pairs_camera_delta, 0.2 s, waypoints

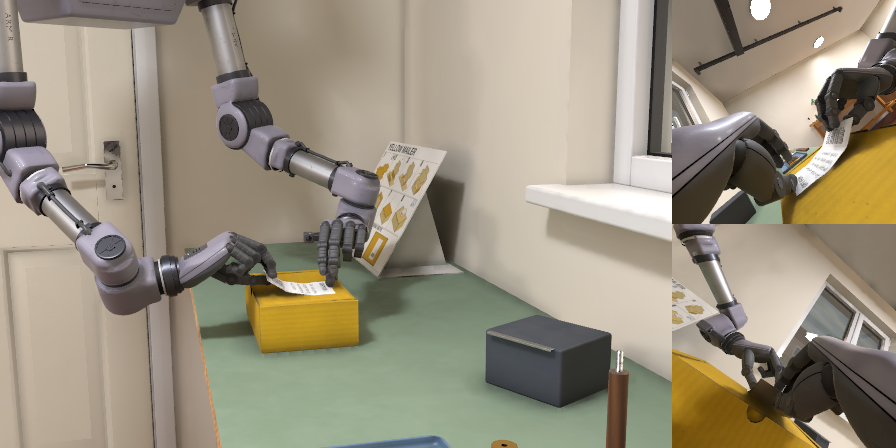R -112 81 1257, 87 42 25, 45 -89 -4, 0, tips 15 39 124, 21 53 124, 5 53 126, -12 41 61, -27 39 55. L -11 82 1273, -9 78 -62, 10 63 77, 18, tips 16 -32 124, 22 -65 126, 5 -65 125, -11 -40 66, -27 -38 60. Base. Camera 1180, -1 -99 -16

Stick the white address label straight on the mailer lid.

R: position x=-1 y=-2 z=+0 grip=+1 thumb thumb_x=+0 thumb_y=-1 thumb_z=+0 index index_x=+0 index_y=+2 index_z=+0 middle middle_x=+0 middle_y=+1 middle_z=+0 ring ring_x=+0 ring_y=+0 ring_z=+0 little little_x=+0 little_y=+0 little_z=+0 | L: position x=+0 y=+1 z=+1 rotation rx=+0.1 ry=+0.0 rz=+0.0 grip=+8 thumb thumb_x=-1 thumb_y=+8 thumb_z=+2 index index_x=+0 index_y=+0 index_z=+0 middle middle_x=+0 middle_y=+0 middle_z=+0 ring ring_x=+0 ring_y=+0 ring_z=+0 little little_x=+0 little_y=+0 little_z=+0 | base forward=+0 left=+0 turn_left=+0.0
